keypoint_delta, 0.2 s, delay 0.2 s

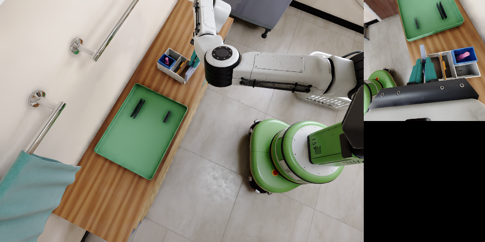R 97 804 523, -35 77 -54, -83 0 55, 11. Base. Camera 937, 5 95 30, 100 -6 0

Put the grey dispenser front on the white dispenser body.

R499524501495499503503499498 B500500500
